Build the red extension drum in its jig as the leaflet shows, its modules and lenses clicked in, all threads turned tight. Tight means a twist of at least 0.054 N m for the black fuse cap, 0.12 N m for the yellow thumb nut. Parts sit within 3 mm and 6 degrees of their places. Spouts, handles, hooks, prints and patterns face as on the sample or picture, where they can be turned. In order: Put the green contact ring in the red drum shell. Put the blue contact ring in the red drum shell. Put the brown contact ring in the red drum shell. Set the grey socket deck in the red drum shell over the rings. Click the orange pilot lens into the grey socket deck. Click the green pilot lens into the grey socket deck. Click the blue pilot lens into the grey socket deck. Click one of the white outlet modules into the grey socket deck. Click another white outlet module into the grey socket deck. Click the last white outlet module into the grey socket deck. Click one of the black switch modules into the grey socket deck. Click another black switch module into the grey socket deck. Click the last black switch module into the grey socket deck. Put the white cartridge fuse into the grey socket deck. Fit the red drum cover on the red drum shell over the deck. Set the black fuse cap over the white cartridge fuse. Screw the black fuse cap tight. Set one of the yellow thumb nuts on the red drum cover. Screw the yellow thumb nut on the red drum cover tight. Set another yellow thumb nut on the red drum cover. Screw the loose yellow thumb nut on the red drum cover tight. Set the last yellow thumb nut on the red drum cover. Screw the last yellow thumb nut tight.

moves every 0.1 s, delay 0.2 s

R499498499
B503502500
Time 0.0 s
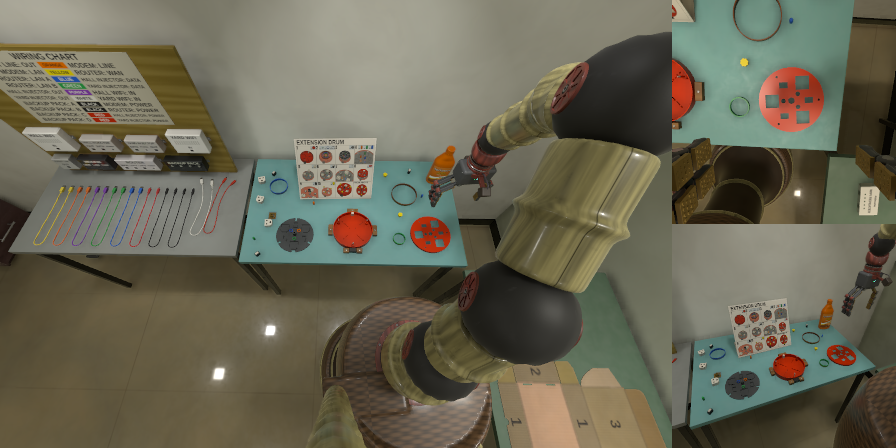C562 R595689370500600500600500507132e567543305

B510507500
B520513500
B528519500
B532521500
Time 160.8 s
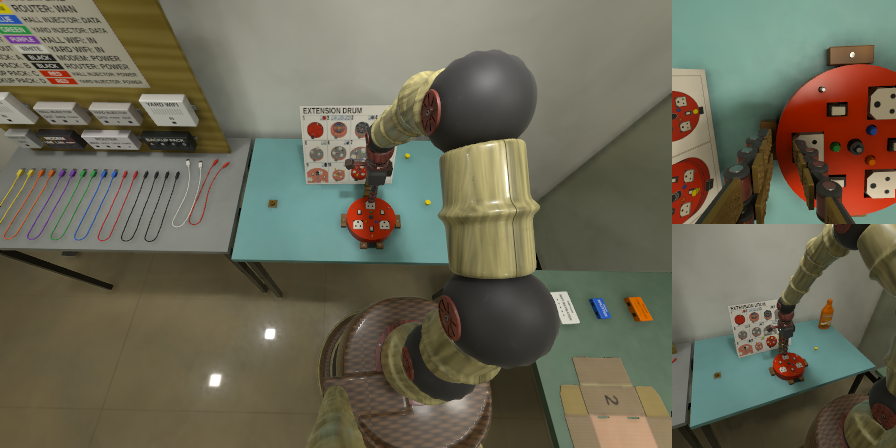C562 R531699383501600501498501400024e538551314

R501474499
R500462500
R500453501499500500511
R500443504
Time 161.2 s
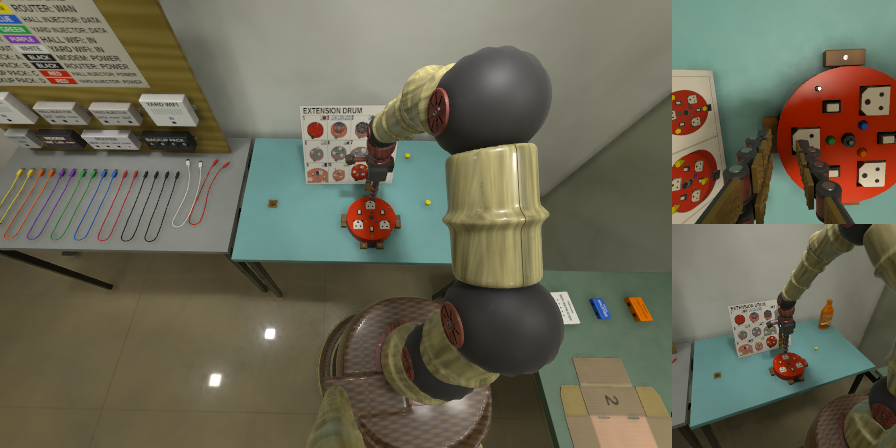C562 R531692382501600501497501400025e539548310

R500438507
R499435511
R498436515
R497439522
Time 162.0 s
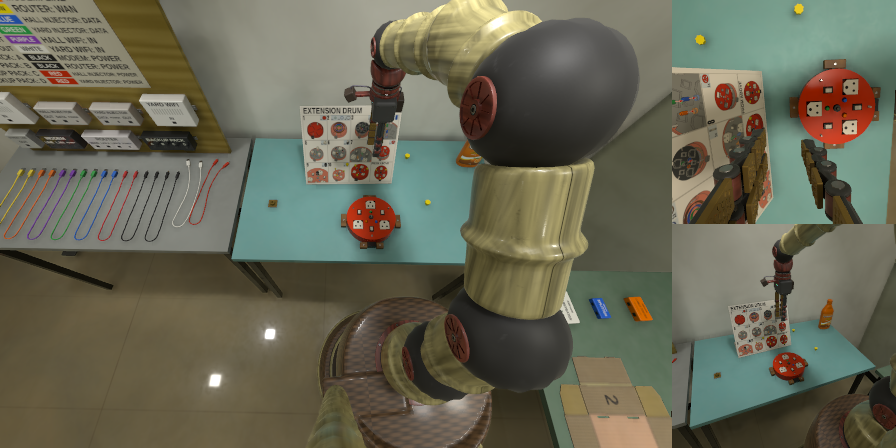C562 R529646394501600500498500400036e540536298

R491482560
R490492562
R490496562
R491498557
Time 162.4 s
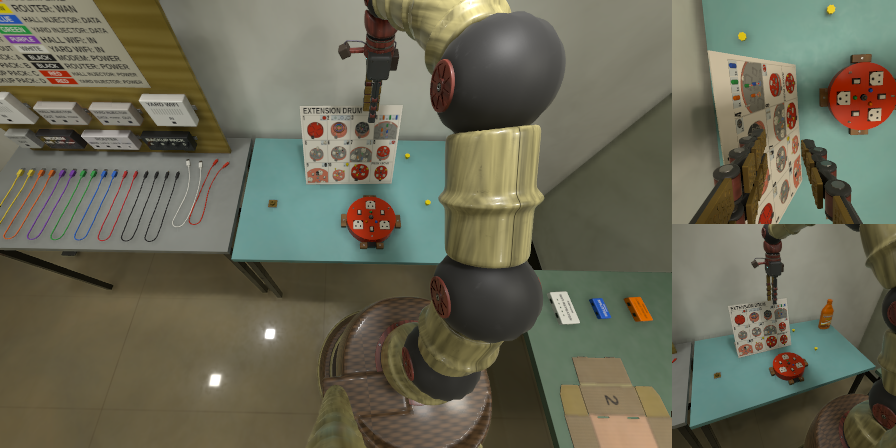C562 R526635416501600499498499400036e538542312

R492498551
R494499541
R496499530
R498499518
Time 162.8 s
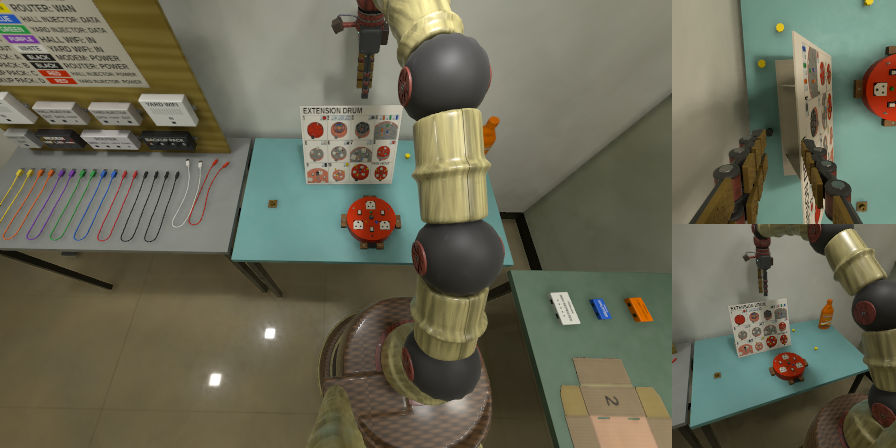C562 R523634438501600499498499400036e535558332

R499499509501501501500
R500499503
hold
hold
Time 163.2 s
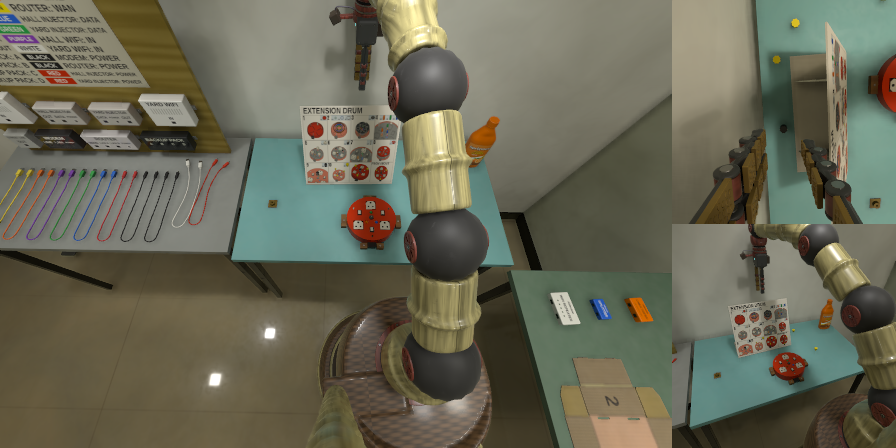C562 R521634445501600499497500400036e534567341

R499502500
R496505500
R492512499
R488517499499500500500
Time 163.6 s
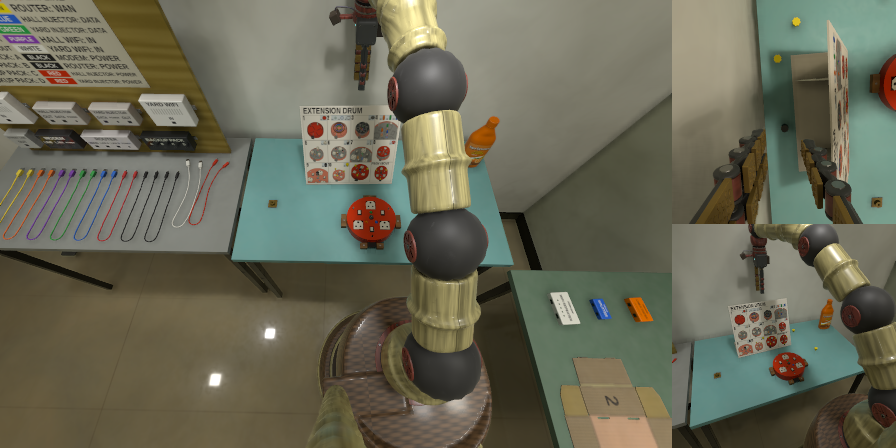C562 R521635446500600500497500400036e534567342

R485524499499501500500
R483529500499501500500
R483533500499501500500
R485533499
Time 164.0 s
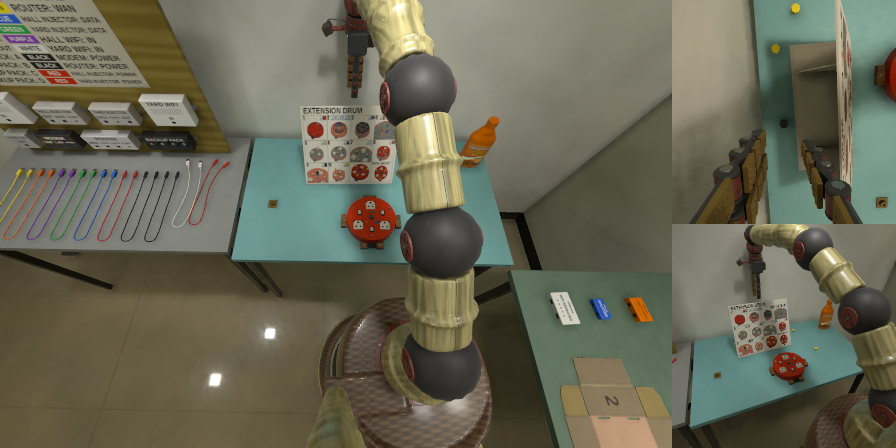C562 R516644446501600499496499400036e532570343

R488534499500501501500
R490535499500501501500
R492536499
R493537499
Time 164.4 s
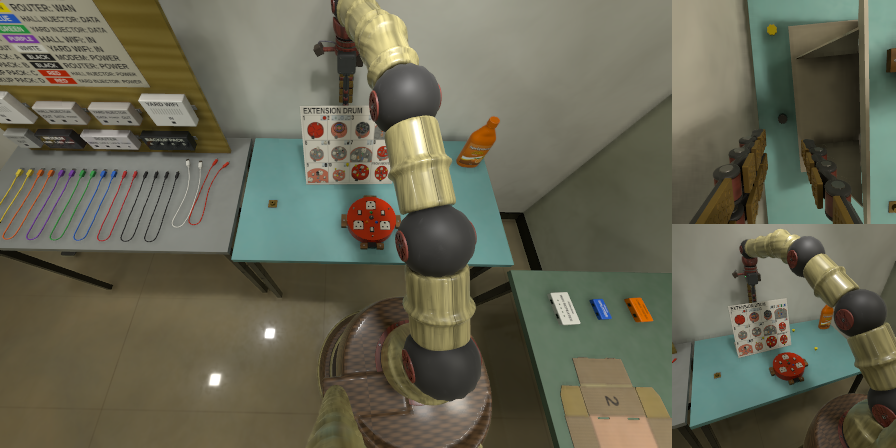C562 R510658447500600497495497400036e528575345

R496537499500500500500
R499537499
R501537499
R502537499
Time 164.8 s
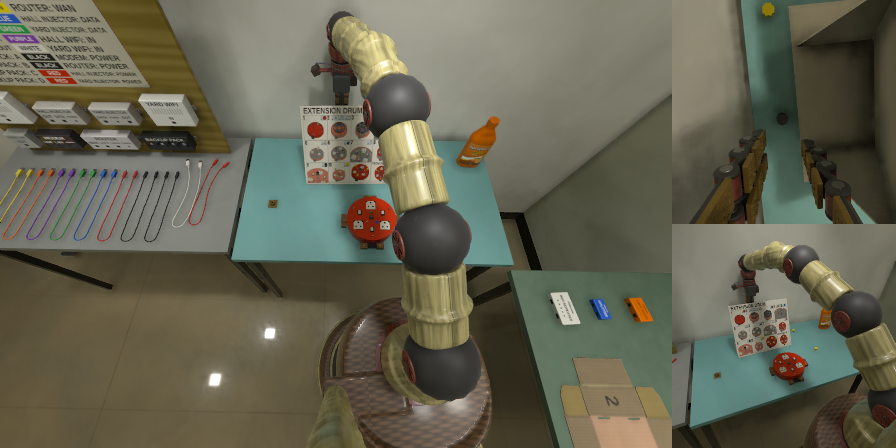C562 R507674447501600497495497400036e527581348

R501536499
R501536498
R501531498
R501525498
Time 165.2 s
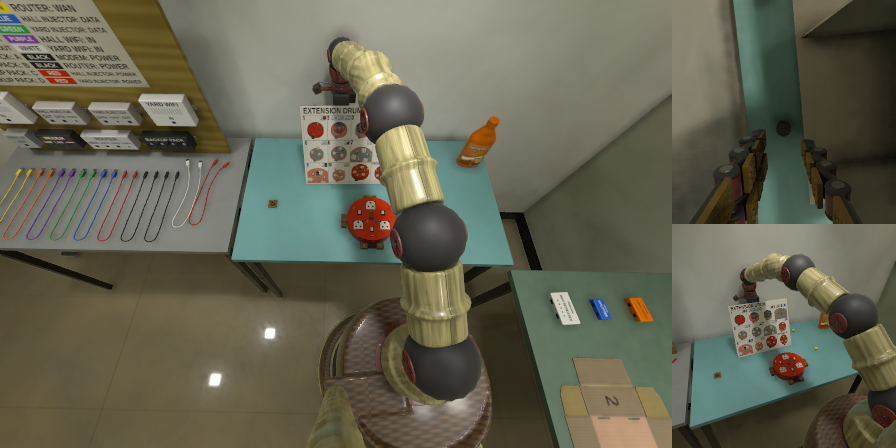C562 R507690447501600496495497400036e526588351

R501517499
R501510499
R501503499
hold
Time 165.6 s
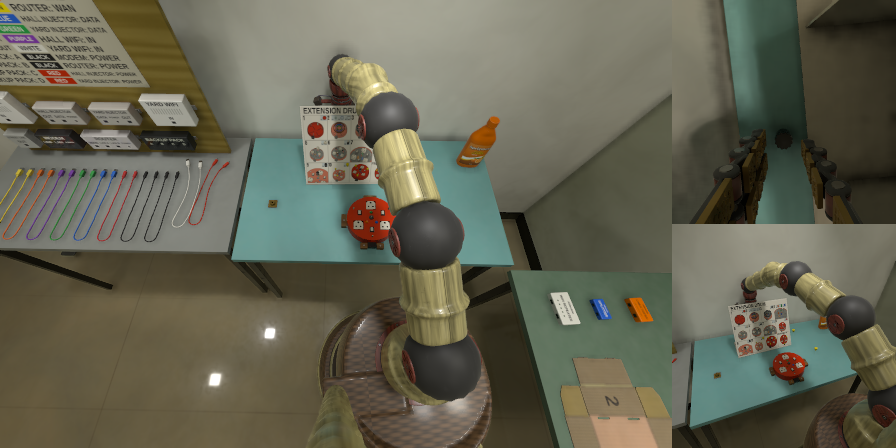C562 R507700447501600497494497400036e526593352

hold
R501498499
hold
R501500499
R502502498500501501500
R502506498
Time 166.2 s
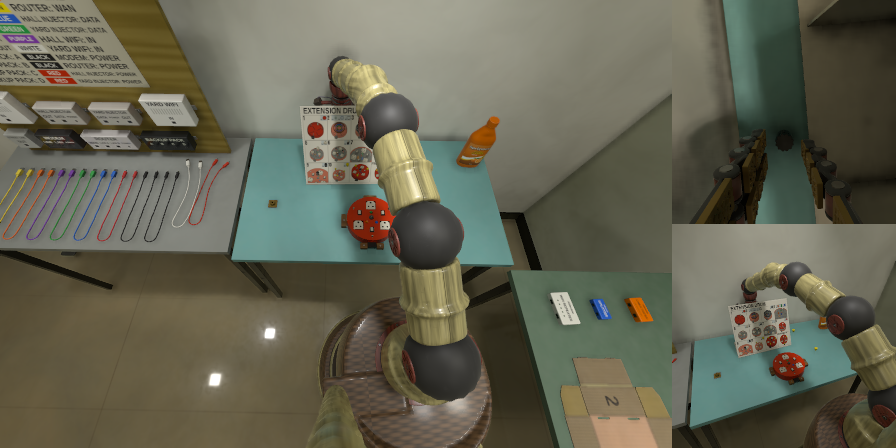C562 R507701447500600497494497400036e526593353

R502510498499501500500
R501512499
R500510499
R501504499501500500473
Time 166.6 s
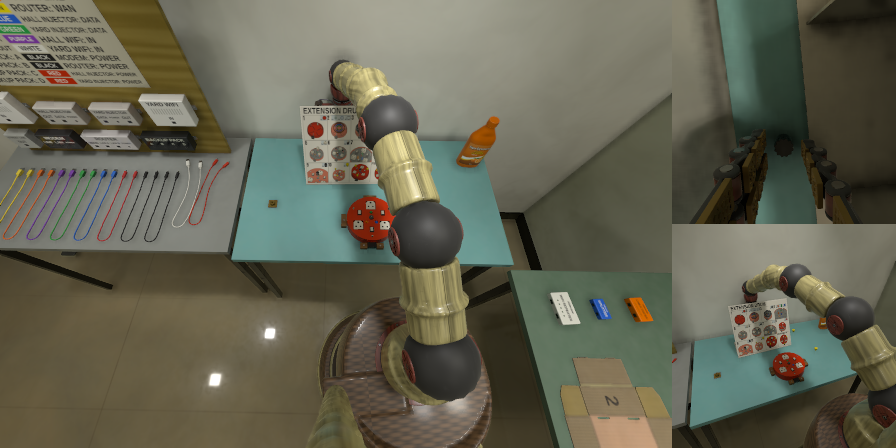C562 R507704447500600496493496400036e526595353

hold
R501498499
hold
hold
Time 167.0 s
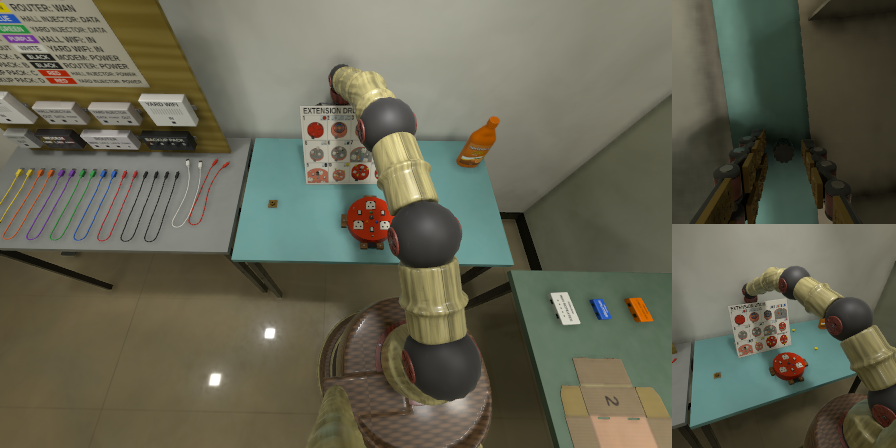C562 R507707447500600496493496400034e526597354

hold
hold
hold
hold
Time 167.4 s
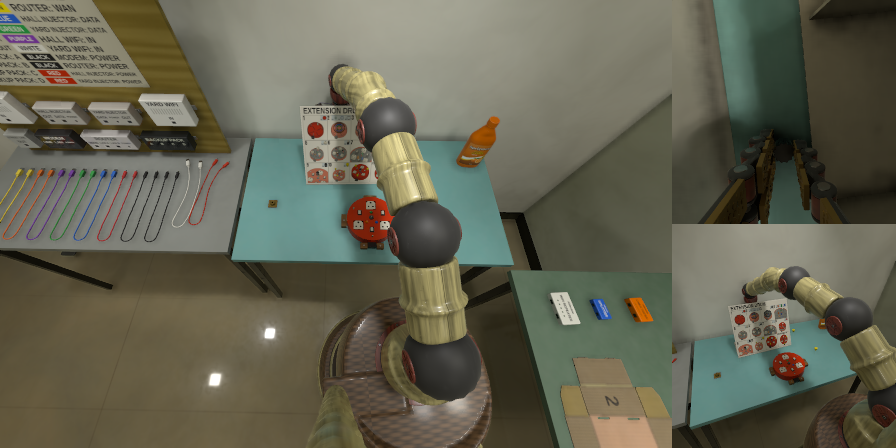C562 R507707447500600496493496400019e526597354

hold
R501496499
R501494499
R501488499
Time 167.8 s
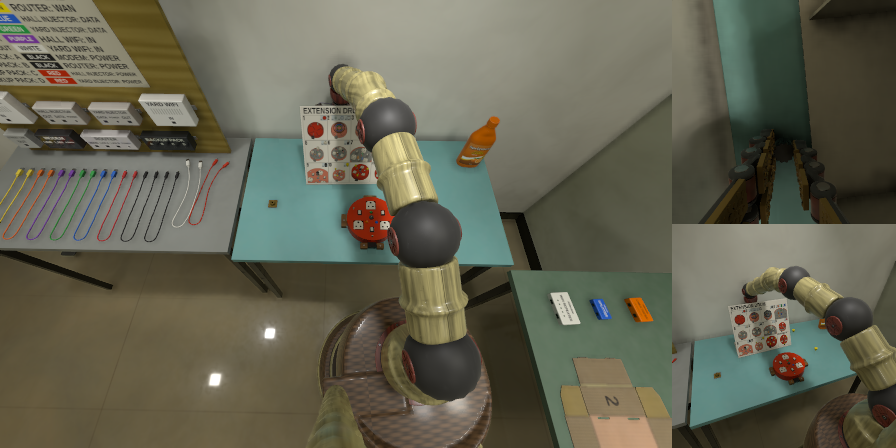C562 R507707447500600496493496400018e525597354

R501480499
R501471499
R501466499
R501462498
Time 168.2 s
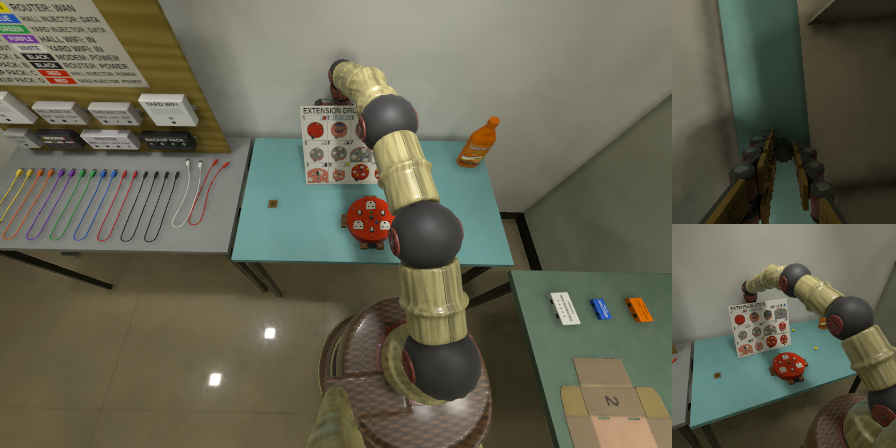C562 R507701447500600497493497400018e526594353

R501457499
R501451499
R501446499
R501443499
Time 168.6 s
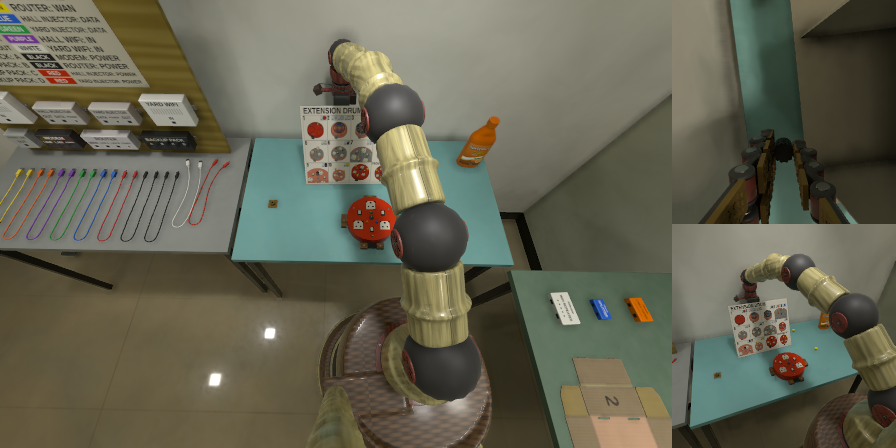C562 R507686447500600497493497400018e526587350

R501441499
R501439499
R501437498
R503436493499496500500
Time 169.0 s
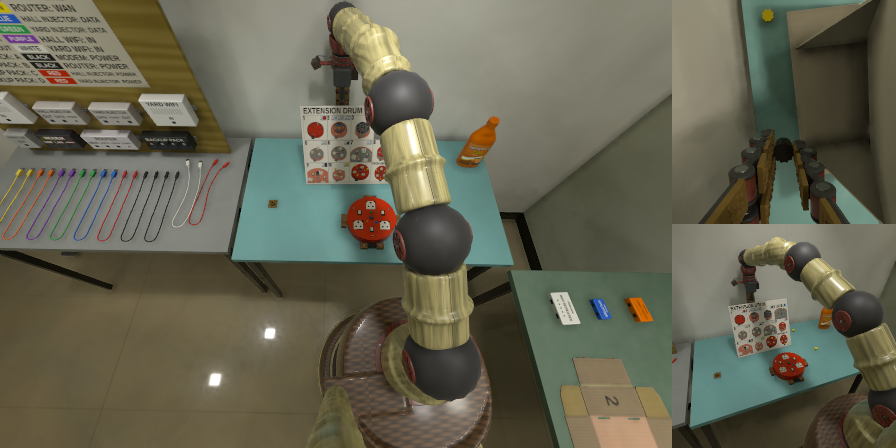C562 R507661447500600497493497400018e527577347

R506438483499490500500
R510448471500483500500
R513464459500478500500
R516482450499474500500
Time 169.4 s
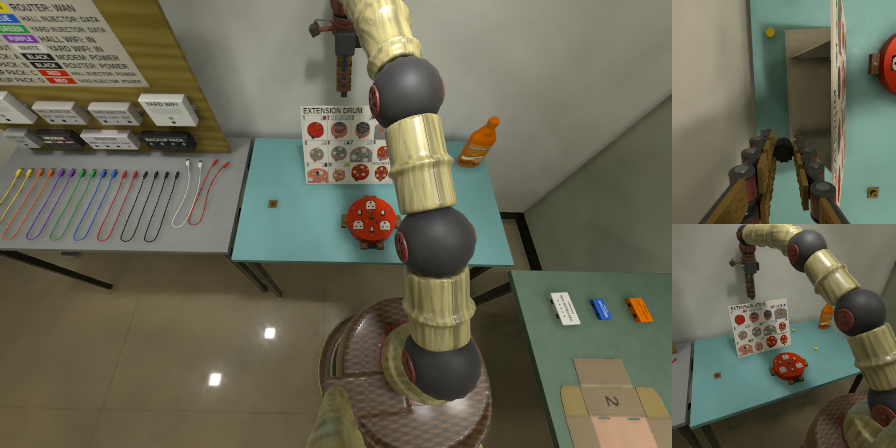C562 R508639443500600496502496400018e528571343

R518500445499471500500
R518513442499467500500
R518521440499463500500
R519524439499459500500
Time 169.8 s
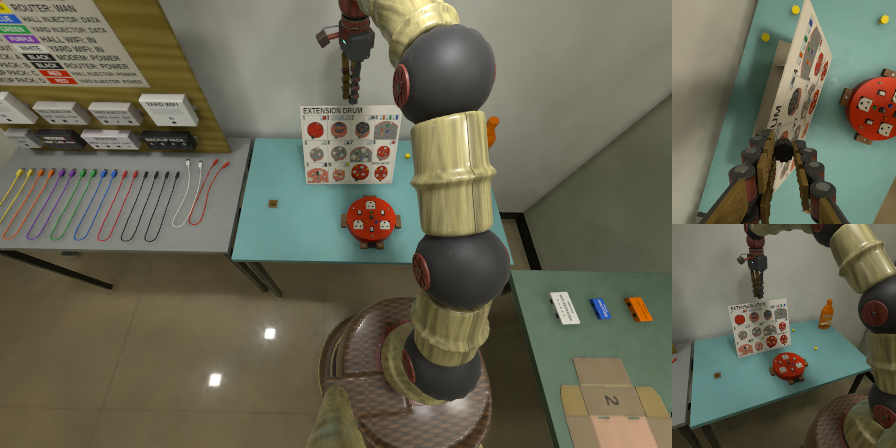C562 R514634423501600497539497408018e532552326

R519527439499457500500
R519528440499456500500
R518531442499456500500
R517534444499456500500
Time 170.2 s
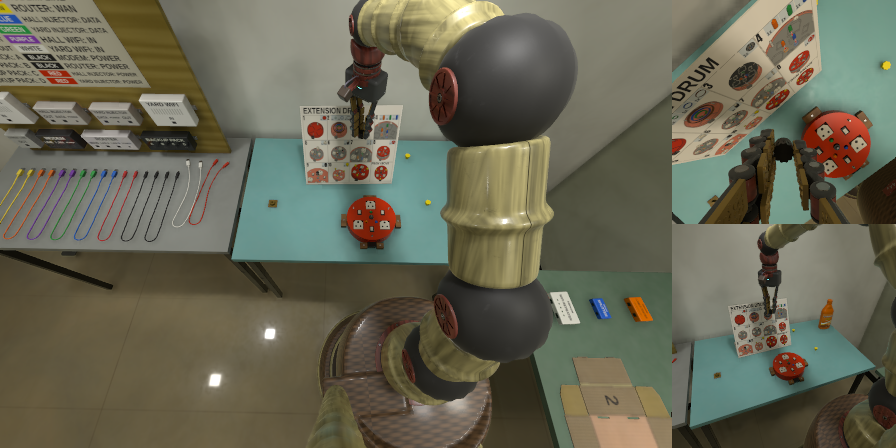C562 R521645399502600499583497444018e536540306

R516539448499456499500
R515543453499457499500
R513549460499459500500
R510553467499461500500
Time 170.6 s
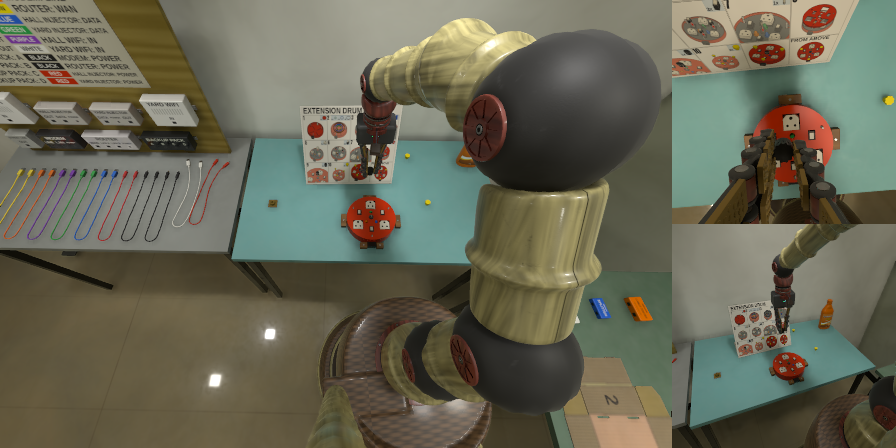C562 R527661378503600500600497503018e539535292

R507553476500465500500
R505548484500468500500
R503538491500473501500
R502528495500478501500
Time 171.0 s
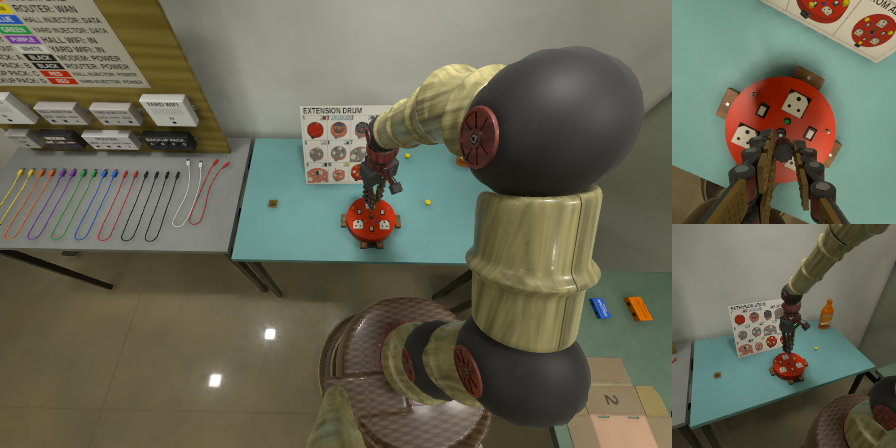C562 R530682366503600501585497552018e539538292

R501517497501485500500
R501508498501491500500
hold
hold
